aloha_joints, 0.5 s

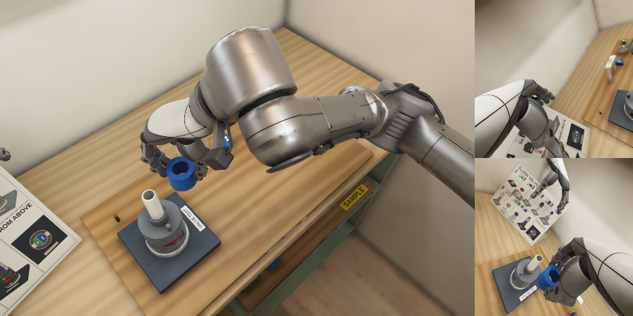R joints 71 27 -43 121 57 -100 51, 562 56 1059, -1 -1 -100, 77 64 -1, 38, tips 14 24 134, 26 77 135, 7 79 135, -11 47 60. L joints 60 71 -33 114 76 -81 33, 655 310 1092, 0 0 -100, -94 34 0, 104, tips 9 10 133, 25 -112 135, 6 -113 135, -11 -113 131. Torso joints 654. Base. Camera 257 125 1491, 52 -29 -80, -52 -86 -2
[1.045, 1.240, -0.568, 1.986, 1.332, -1.415, 0.574, 1.00, 0.009, 0.010, 0.133, 0.025, -0.112, 0.135, 0.006, -0.113, 0.135, -0.011, -0.113, 0.131, 1.232, 0.464, -0.742, 2.117, 0.999, -1.741, 0.883, 0.37, 0.014, 0.024, 0.134, 0.026, 0.077, 0.135, 0.007, 0.079, 0.135, -0.011, 0.047, 0.060, 0.654, 0.000, 0.000, 0.000]

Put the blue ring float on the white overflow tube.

[1.045, 1.239, -0.569, 1.987, 1.331, -1.415, 0.576, 1.00, 0.009, 0.010, 0.133, 0.025, -0.112, 0.135, 0.006, -0.113, 0.135, -0.011, -0.113, 0.131, 1.293, 0.344, -0.808, 1.985, 0.929, -1.702, 0.899, 0.23, 0.014, 0.044, 0.129, 0.025, 0.068, 0.133, 0.006, 0.067, 0.132, -0.011, 0.047, 0.060, 0.655, 0.000, 0.000, 0.000]
